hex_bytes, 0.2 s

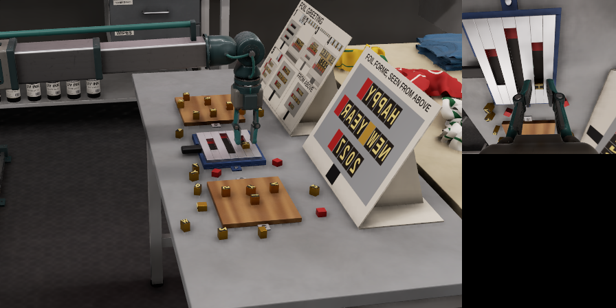R 49 761 1761, 0 100 0, 98 0 20, 27. Base. Camera 808, 1 42 91, 100 -2 0

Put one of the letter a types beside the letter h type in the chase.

8EA7A268980080083AB78800800800
